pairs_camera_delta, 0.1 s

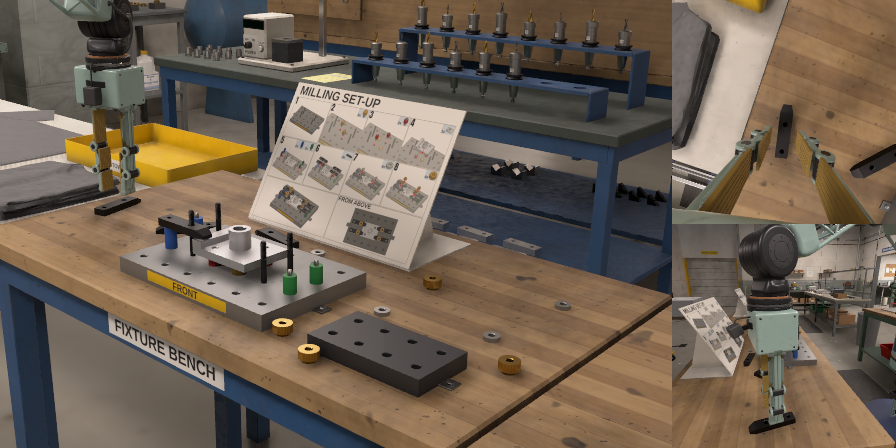R -461 -91 1907, -1 95 31, 86 17 -48, 48. Camera 1436, 1 -95 -32

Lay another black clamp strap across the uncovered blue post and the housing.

position x=+1 y=+5 z=+2
